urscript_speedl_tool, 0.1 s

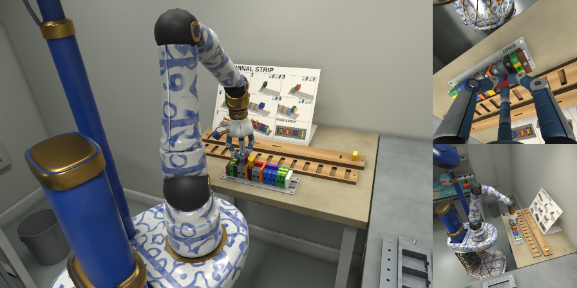R 34 592 899, 2 100 -2, -5 2 100, 11, tips 0 -11 147, 12 7 146, -13 8 147. Base. Camera 675, -5 51 86, 100 9 0

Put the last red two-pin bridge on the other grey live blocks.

speedl(in_tool([-0.001, 0.000, 0.014, 0.00, 0.00, 0.00]), a=5)
rq_move(255)
set_thumb([0.000, 0.000, 0.000])
set_index([0.000, 0.000, 0.000])
set_middle([0.000, 0.000, 0.000])
set_base([0.000, 0.000, 0.00])
